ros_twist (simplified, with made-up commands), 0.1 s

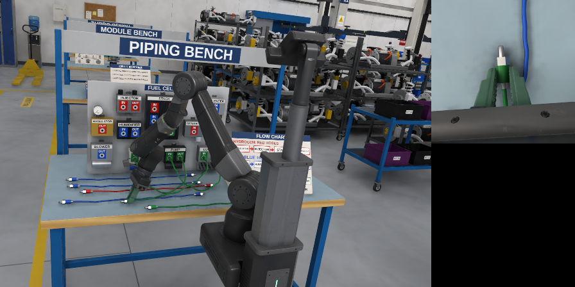R 424 362 15, -4 39 -92, 99 12 1, 15. Base. Camera -1044 588 753, 89 -35 -30, -34 -94 11

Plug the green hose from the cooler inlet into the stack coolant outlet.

twist: {linear: {x: 0.018, y: -0.019, z: 0.148}, angular: {x: -0.01, y: 0.01, z: -0.17}}
gripper: {position: 0.000}
cmd_vel: {linear: {x: 0.000, y: 0.000}, angular: {z: 0.00}}
